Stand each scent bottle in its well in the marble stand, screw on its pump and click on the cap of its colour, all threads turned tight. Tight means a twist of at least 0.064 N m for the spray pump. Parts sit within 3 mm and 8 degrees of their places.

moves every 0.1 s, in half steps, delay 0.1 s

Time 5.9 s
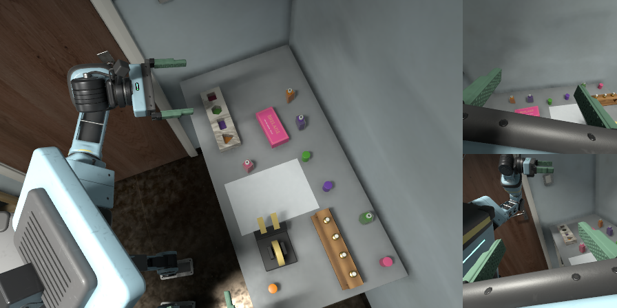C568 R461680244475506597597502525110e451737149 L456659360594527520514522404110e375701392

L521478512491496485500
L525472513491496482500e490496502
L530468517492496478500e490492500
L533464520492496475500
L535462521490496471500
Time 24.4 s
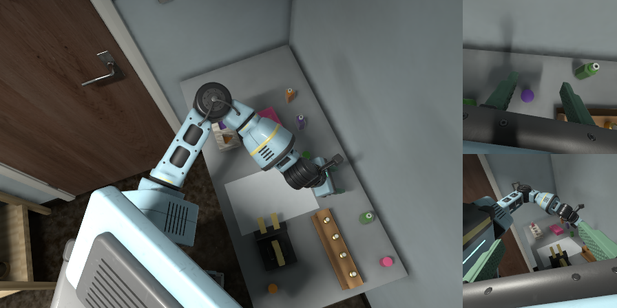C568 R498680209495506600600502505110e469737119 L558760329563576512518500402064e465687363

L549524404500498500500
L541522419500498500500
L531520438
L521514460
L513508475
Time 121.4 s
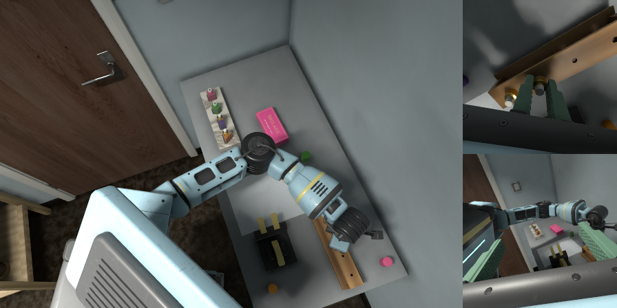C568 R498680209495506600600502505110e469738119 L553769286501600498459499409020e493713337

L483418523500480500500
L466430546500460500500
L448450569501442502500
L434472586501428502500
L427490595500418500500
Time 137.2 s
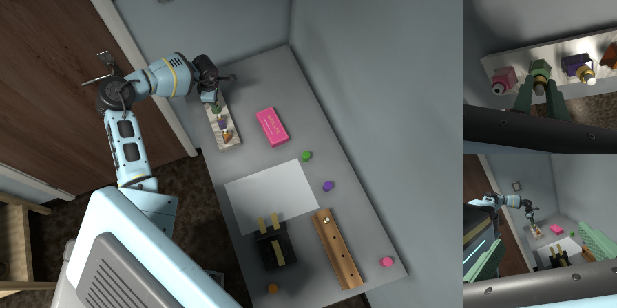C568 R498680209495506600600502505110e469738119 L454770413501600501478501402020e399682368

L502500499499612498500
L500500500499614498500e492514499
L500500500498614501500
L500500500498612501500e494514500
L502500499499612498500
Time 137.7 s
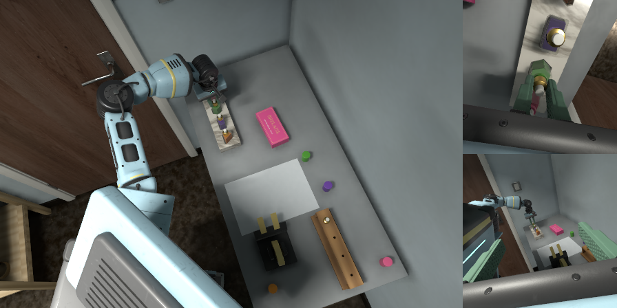C568 R498680209495506600600502505110e469738119 L454770413501600501404501472020e397686368

L500500500499612498500
L502500499500604500510e494512500
L502500499500564500509
L500500500498512501500
L498500501500452500500
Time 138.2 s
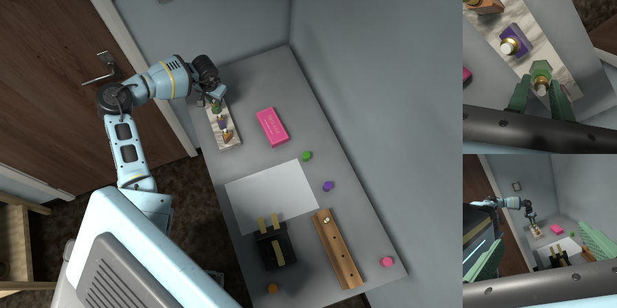C568 R498680209495506600600502505110e469738119 L454770413502600501414501550029e396689368

L500500500500406500500
L499500498500386500500e503492500
L500500500500384500500
L498500501502384499500
L500500500503384500500e506490500
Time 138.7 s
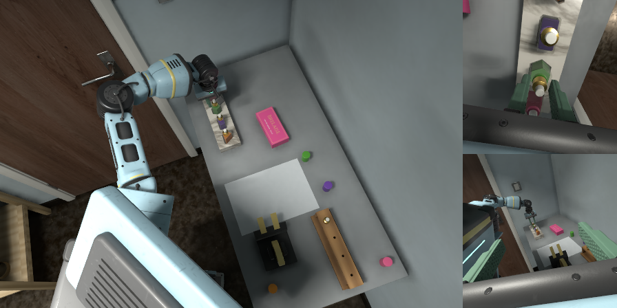C568 R498680209495506600600502505110e469738119 L454770413502600500407502463029e397687368

L500500500501384502500
L500500500500384500500
L500500500500384500500e506490500
L500500500500384500500
L500500500503384500500
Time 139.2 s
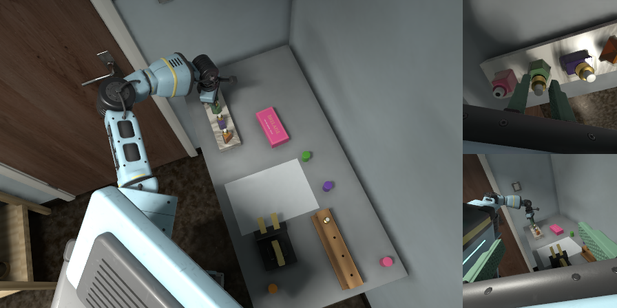C568 R498680209495506600600502505110e469738119 L454770413501600500481500402029e399683368

L500500500503384500500e506488500
L500498500500386500500
L498500501500384500500
L500500500500384500500e510486499
L500500500500384500500
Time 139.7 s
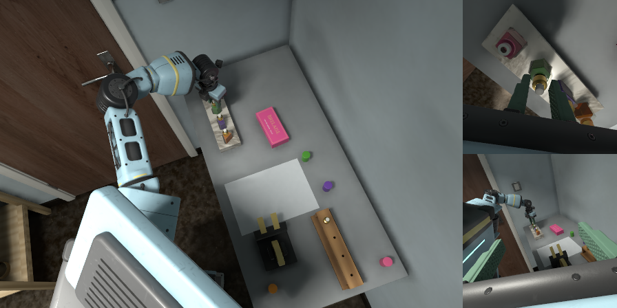C568 R498680209495506600600502505110e468738119 L454770413501600500579499438029e402679368

L500500500501384502500e509486498
L499500498501384502500
L500500500501386502500
L500500500500386500500e514482498
L500500500502384499500
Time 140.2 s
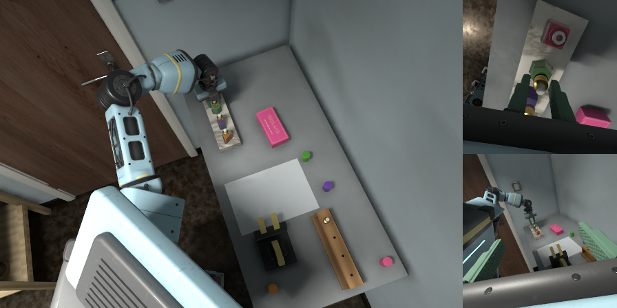C568 R498680209495506600600502505110e469738119 L454770413501600500586499552029e405675368

L500498500501384502500e514484498
L499498498501384502500
L499500498500384500500
L500500500500384500500e521482497
L501500502500392500484
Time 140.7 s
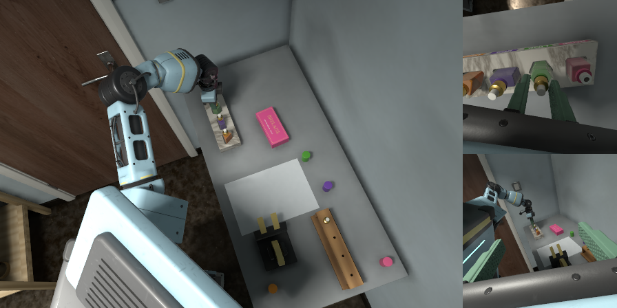C568 R498680209495506600600502505110e469738119 L454770413501600500503500600029e410670367

L500500500500432500500
L500500500500474500500
L500500500500494500500
hold
hold
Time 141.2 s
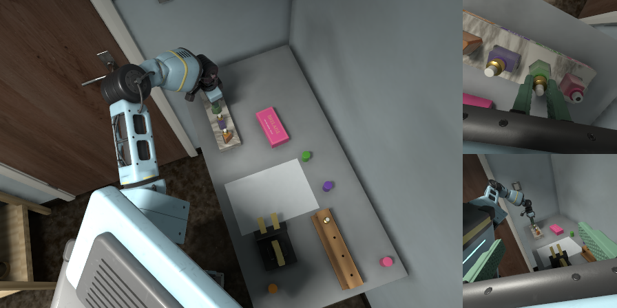C568 R498680209495506600600502505110e469738119 L454770413502600500452501588020e413667367

L500500500500500500490
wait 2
L500500500500550500500
L500500500500598500500
L500500500499614498500
L502500499499616498500e476520503
L502500499500616500500
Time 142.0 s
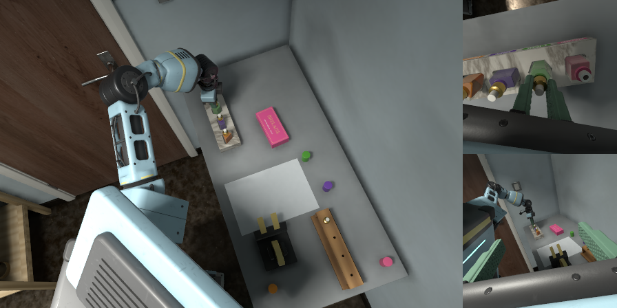C568 R498680209495506600600502505110e469738119 L454770414502600500519500598020e411669367

L500500497500616500500e479520503
L500502497497618500500
L500502497497616500500
L500502500497616500500e482522500
L500502500499616498500
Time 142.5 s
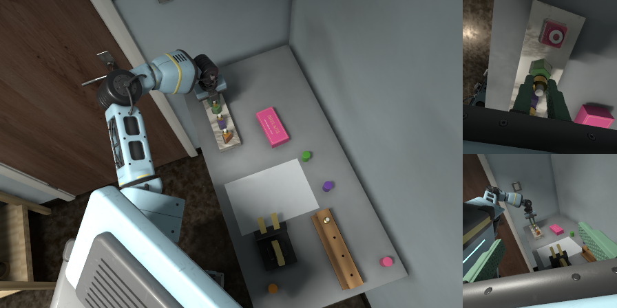C568 R498680209495506600600502505110e469738119 L454770414501600500593499538020e406674368

L502502499499616498500
L502502499500616500500e487516501
L502502499500616500500
L500502500499616498500
L500500500497616500500e487518501
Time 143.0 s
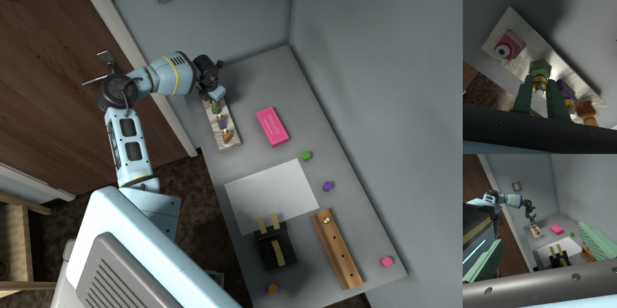C568 R498680209495506600600502505110e469738119 L454770413501600501568500426020e402679368

L500500500497616500500
L502500499499616498500
L502500499499616498500e489516499
L502500499499618498500
L500500500497618500500e492516499
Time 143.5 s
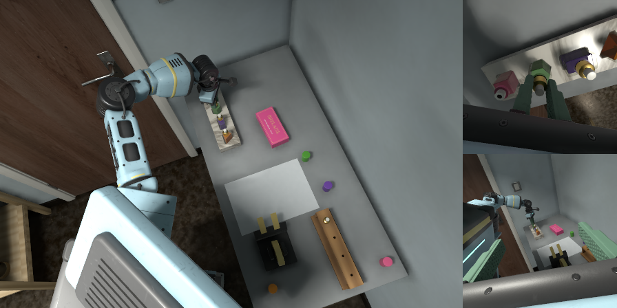C568 R498680209495506600600502505110e468738119 L454770413502600501464501407020e399683368

L500500500498616501500
L500500500500616500500e494512500
L500500500500616500500
L500500500499616498500e494514500
L502500499499616498500
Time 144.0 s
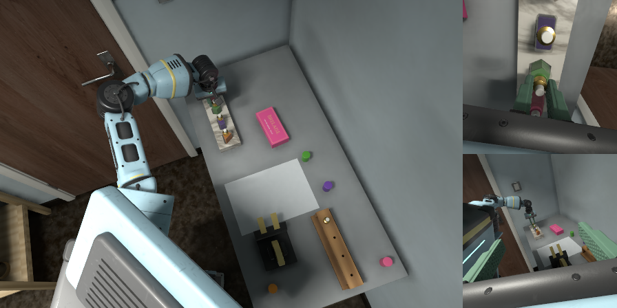C568 R498680209495506600600502505110e469738119 L454770413501600501402502479020e397686368

L502500499500608500510e494512500
L503500500500566500509
L500500500500512500500
L500500500500454500500
L500500500500410500500
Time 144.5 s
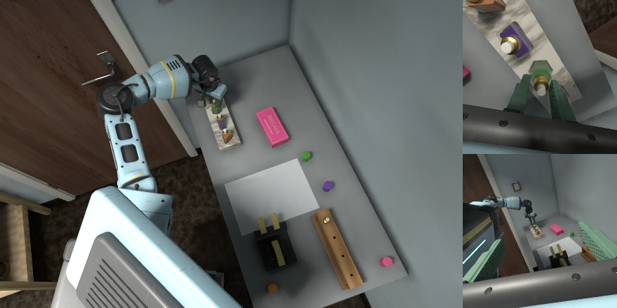C568 R498680209495506600600502505110e469738119 L454770413502600501410501543029e396689368

L500500500500390500500e504494502
L500500500500386500500
L498500501500388500500
L498500501500388500500e504490499
L500500500502388499500
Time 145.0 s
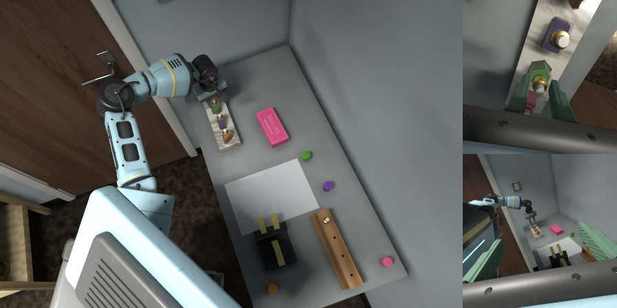C568 R498680209495506600600502505110e468738119 L454770413501600500416501445029e398686368

L500500500503388500500e506490500
L499498498501386502500
L500500500500386500500
L500500500500388500500e506490500
L500500500500388500500
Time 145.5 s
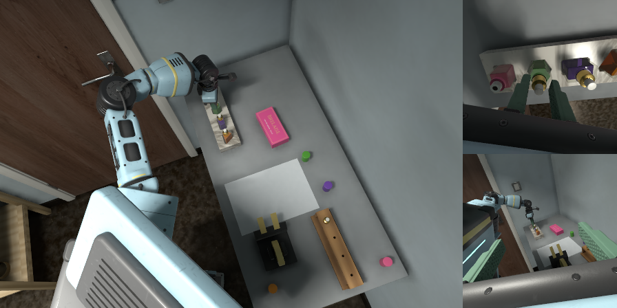C568 R498680209495506600600502505110e469738119 L454770413501600500509500400029e400682368

L500500500501388502500
L500500500501388502500e510488499
L500500500502388499500
L500500500502394499483
L499500498500432500500
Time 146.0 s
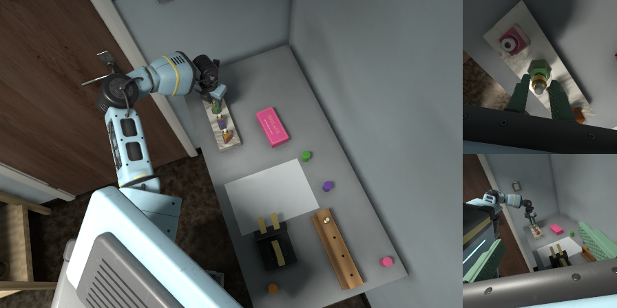C568 R498680209495506600600502505110e469738119 L454770413501600500586499450029e402679368

L500500500500474500500
L500500500
hold
hold
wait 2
L500500500500540500500e493512501
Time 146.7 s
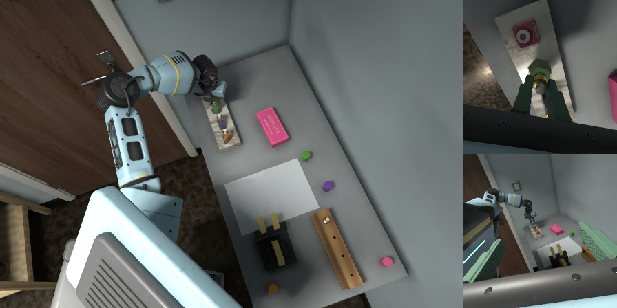C568 R498680209495506600600502505110e469738119 L454770413502600500598499479020e403677368

L500500500500580500500
L500500500500594500500
L500500500500594500500e489518502
L502500499498594501500
L502500499497596500500
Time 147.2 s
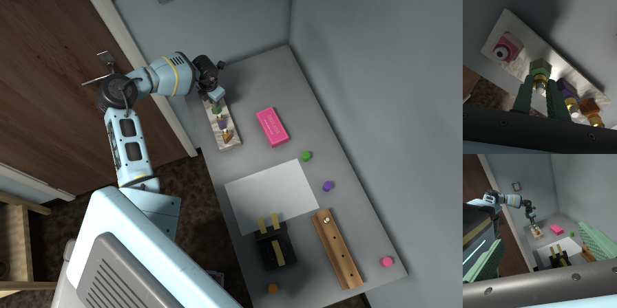C568 R498680209495506600600502505110e469738119 L454770413501600501564500423020e401680368

L502500499499596498500
L502500499499594498500e489514499
L502500499499594498500
L502502499497592500500
L502502499498576501500e494512500
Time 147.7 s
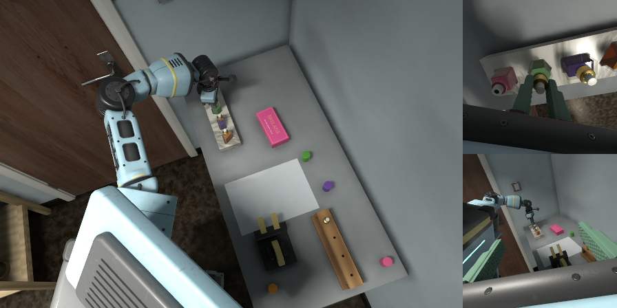C568 R498680209495506600600502505110e469738119 L454770413502600501479501402020e399683368

L502502499500558500500
L502502499499550498500
L500502500499548498500
L502502499500548500500
L502502499500548500500
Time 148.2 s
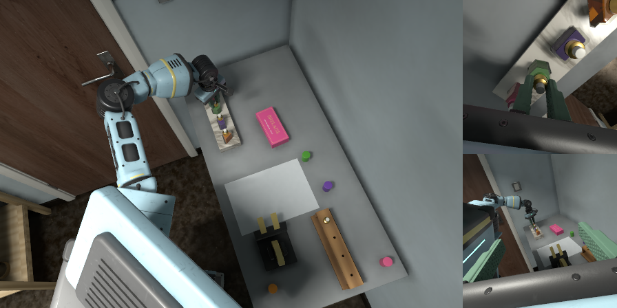C568 R498680209495506600600502505110e469738119 L454770413502600501429502430020e398685368

L502502499498548501500e497510500
L500502500498546501500
L500502500499546498500
L500502500499548498500
L502502499500548500500
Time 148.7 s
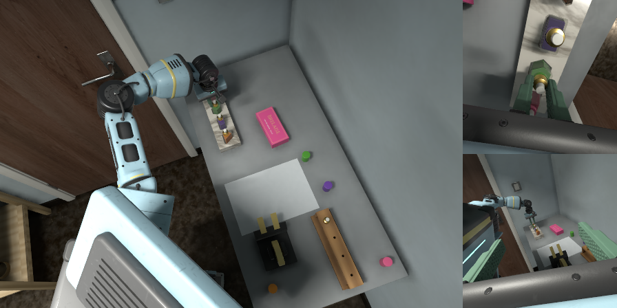C568 R498680209495506600600502505110e469738119 L454770413502600500405502468020e397687368

L502502499500546500500
L500502500500536500500e497508500
L500502500500522500500
L500502500500516500500
L500500500500516500500
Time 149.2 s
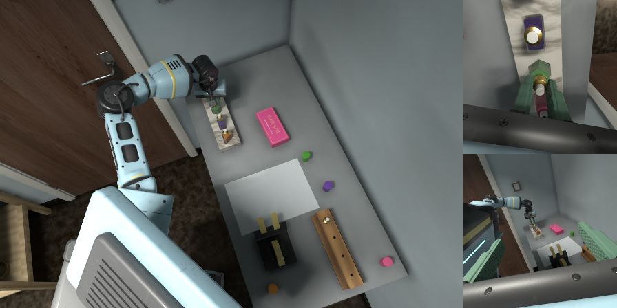C568 R498680209495506600600502505110e469738119 L454770413501600501400501503020e397688368

L500500500500516500490
L500500500500518500500
L501502502499530498500
L501502502499540498500
L502500499500534500500e498508501
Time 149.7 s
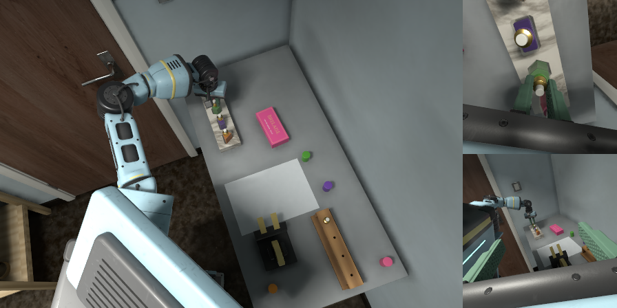C568 R498680209495506600600502505110e469738119 L454770413502600500403502523020e397688368

L502500499500522500500
L500500500500496500500
hold
hold
hold
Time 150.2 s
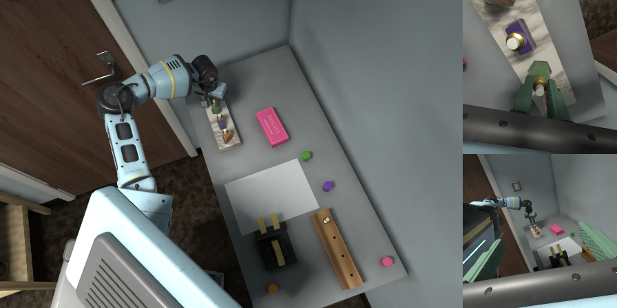C568 R498680209495506600600502505110e469738119 L454770413502600500406501534020e397688368

hold
L501500502500500500510
hold
L500500500
hold
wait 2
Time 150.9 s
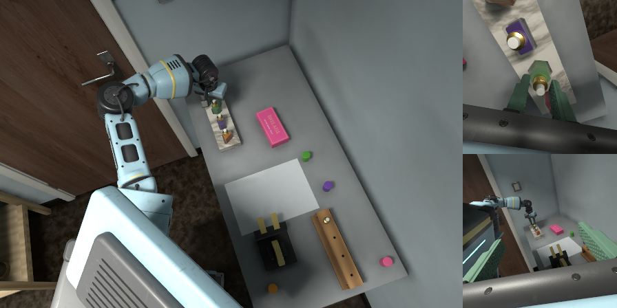C568 R498680209495506600600502505110e469738119 L454770413502600500406501534030e397688368

L500490500
L502478499
L509466489500496500500
L520460477500490500500
L536464456500482500500
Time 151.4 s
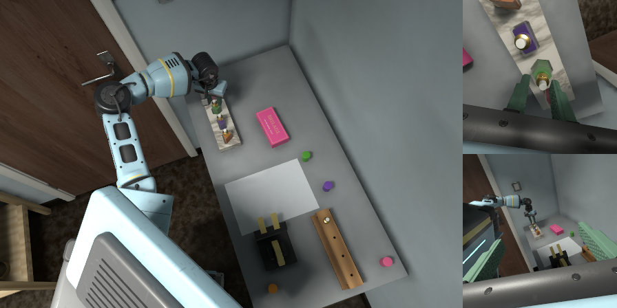C568 R498680209495506600600502505110e469738119 L456765412502600500405502532030e396687368

L553474436500476500500
L567486418501470502500
L577496409503464500503e530500511
L582500405502462499500
L583498407500462500505
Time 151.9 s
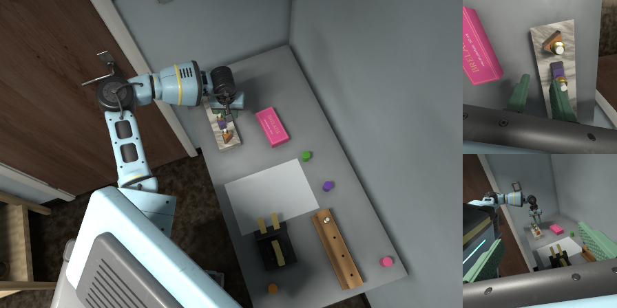C568 R498680209495506600600502505110e469738119 L473760391501600501400501505033e400683368

L586500410500462500500
L591500413500462500504
L593500414502464499500e583536516
L590500414502464499504e586540510
L587498411500464497500e589542505
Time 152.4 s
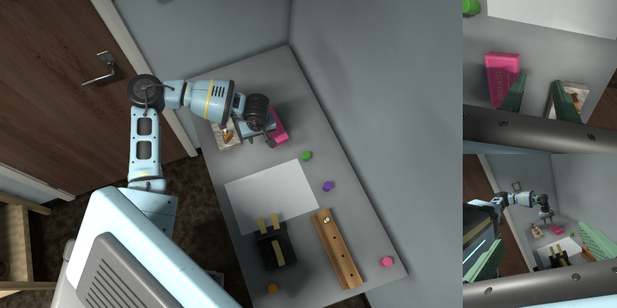C568 R498680209495506600600502505110e469738119 L497760366501600501404501471043e419689373

L583500407500462500503
L576498402500462500500
L570502397502464499500
L567502394500464497500
L567506394500462497500
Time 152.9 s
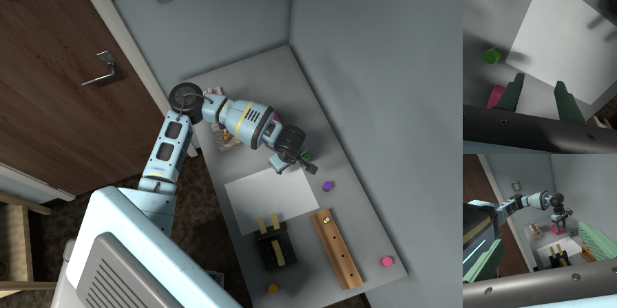C568 R498680209495506600600502505110e469738119 L518759339500600501420501440047e445700371

L570508397502462499500
L572508400500464500503
L572510409499466498500
L568512417500468497500
L558512429500472497500
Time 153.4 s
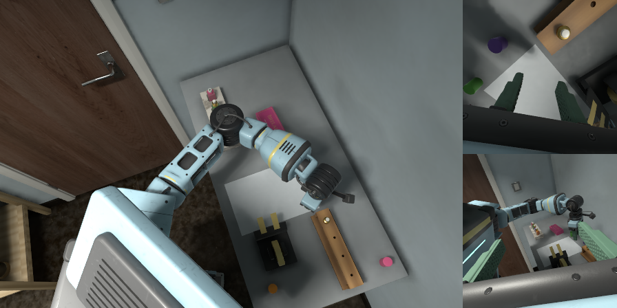C568 R498680209495506600600502505110e469738119 L538762312500600500445500416050e473710358

L547510444499478498500
L531506463500486500500
L520504477502492499500
L509502489
hold
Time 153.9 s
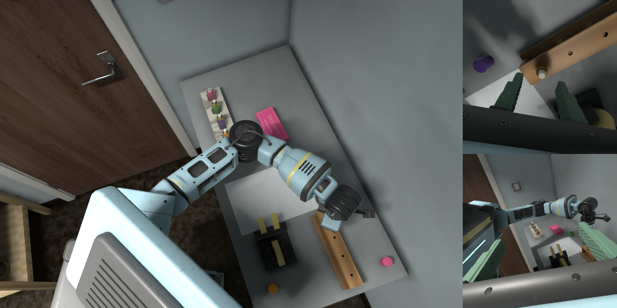C568 R498680209495506600600502505110e469738119 L547764300500600501458500409050e485714346

hold
L500512500497500500496e498498504
L499526498497500500489
L499540498497500500500
L499546498
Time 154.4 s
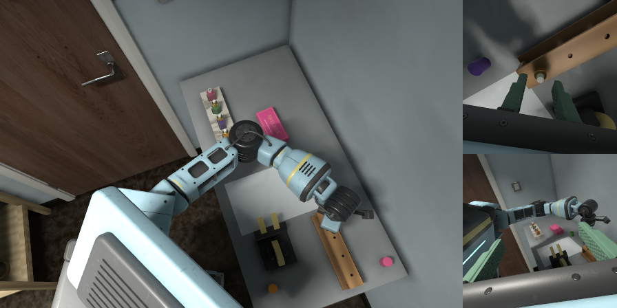C568 R498680209495506600600502505110e469738119 L547767299500600499459500409039e485714346

L499540498499500498500
L500524500499500498474
L500510500
hold
hold
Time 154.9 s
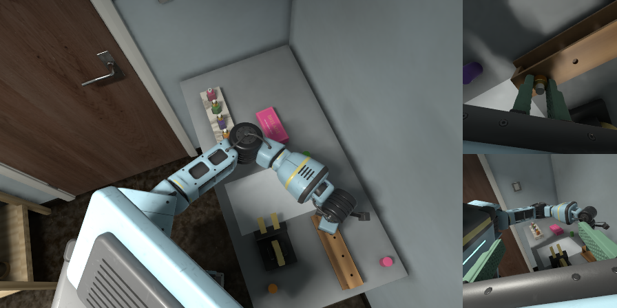C568 R498680209495506600600502505110e469738119 L547775299501600498459499409020e485717346

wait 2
L500490500500500500490
L500476500
L503452500
L500436503500498500500
L491432514500488500500
L480438528500476500500
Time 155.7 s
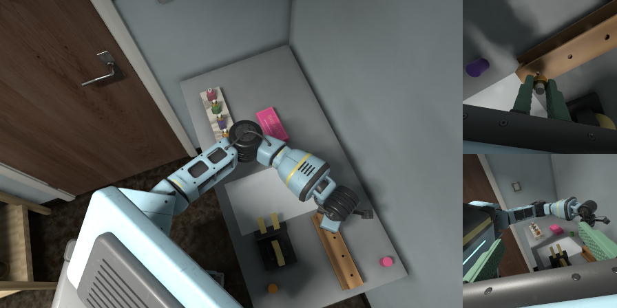C568 R498680209495506600600502505110e469738119 L547767299501600498459499409020e485714347

L463454548500454500500
L445472571500434500500
L433486590500420500500
L426494598500412500500
L426498601500410500500
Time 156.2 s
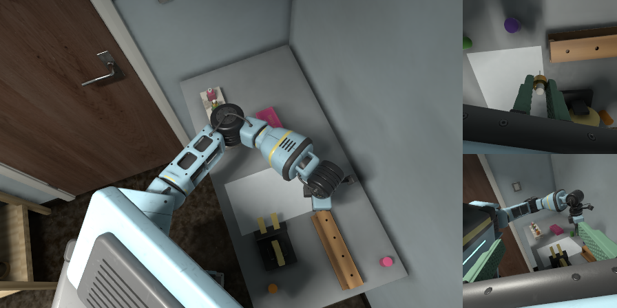C568 R498680209495506600600502505110e469738119 L535754315502600499508499400020e471708360

L427498603501408502500
L429498604501408502500
L432498604500408500500
L429496604500408500500
L426496601501410502500e407458512
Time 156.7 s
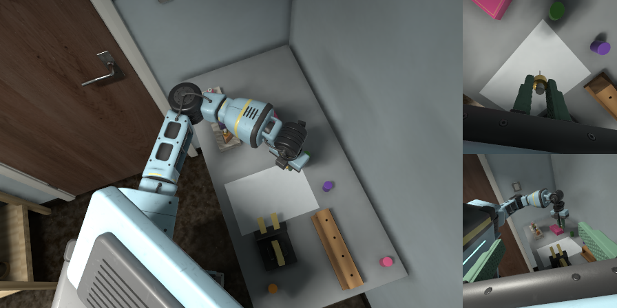C568 R498680209495506600600502505110e469738119 L516754344502600500582498442020e442698372

L422498597503410500500e410462504
L418498595503410500500e408464498
L415498595500408500500e414468492
L418496595500408500500
L421498595501408502500
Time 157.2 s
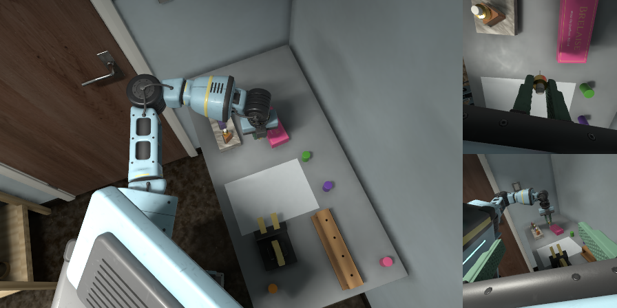C568 R498680209495506600600502505110e469738119 L494753371501600501597499526020e417688373

L424498598501408502500
L425496600502410499500e456484485
L423496601503410500500e463490487
L425498600503410500500e475494493
L428500597503412500500e485496495
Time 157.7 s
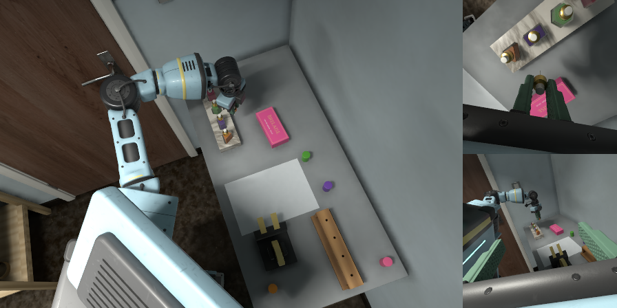C568 R498680209495506600600502505110e469738119 L472752399500600501542500591020e403682369

L431508589501416502500e496500498
L436510582501424502500e504504502
L447512573503436500500e508506503
L456514559502448499500e511510506
L470510542502462499500e510508505
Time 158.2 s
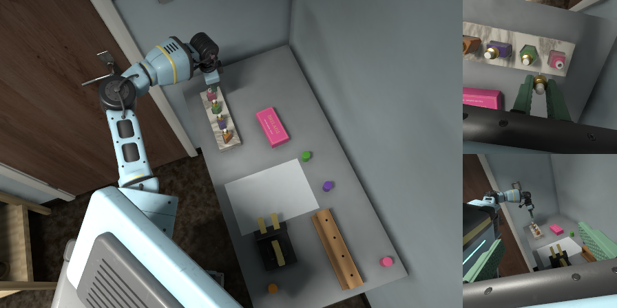C568 R498680209495506600600502505110e469738119 L454754423499600500467500595020e402682369

L481506524501476502500e508506503
L492504509501490502500
hold
L500500500
hold
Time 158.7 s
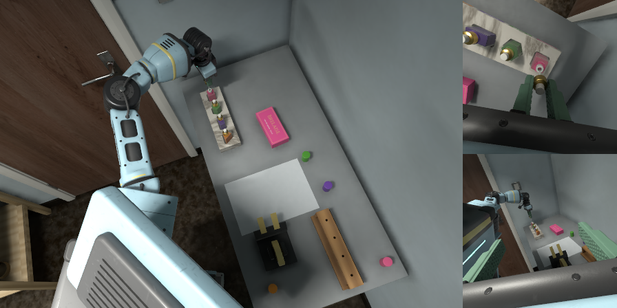C568 R498680209495506600600502505110e469738119 L449756429500600501449499586020e403684369

hold
L500504500500500497500
L500510500499500496500
L499512498500500497500
L500510500
L500510500
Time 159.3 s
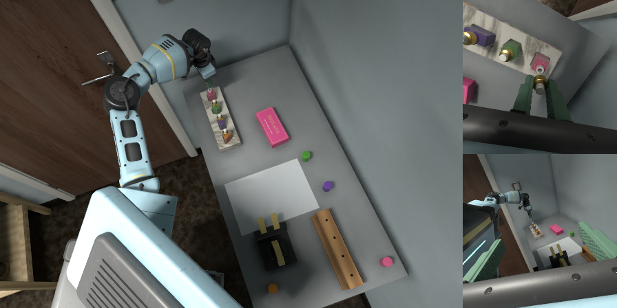C568 R498680209495506600600502505110e469738119 L449758429502600500449500586020e402684369

L500512500
L500512500
L500510500
L500510500
L500512500
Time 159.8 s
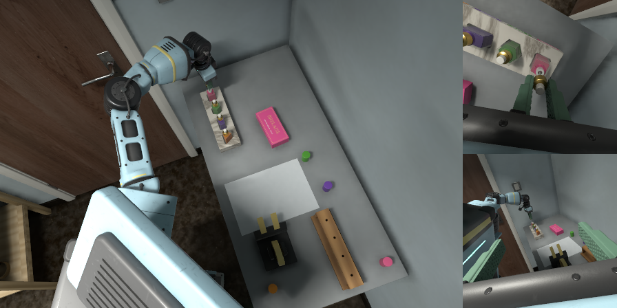C568 R498680209495506600600502505110e469738119 L449761429502600501449500586020e403685370

L500512500
L502510499
L500510500
L500512500
L500512500
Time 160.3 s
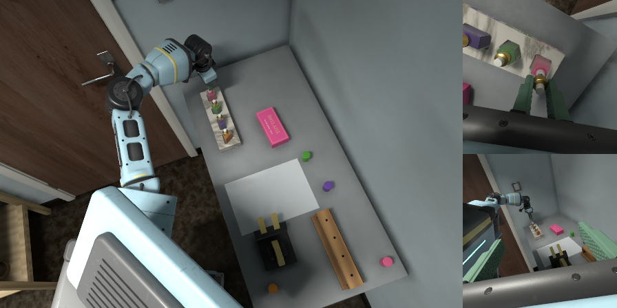C568 R498680209495506600600502505110e469738119 L449764429502600501449500586020e404686370

L500510500
L500510500
L500512500
L500512500
L500510500
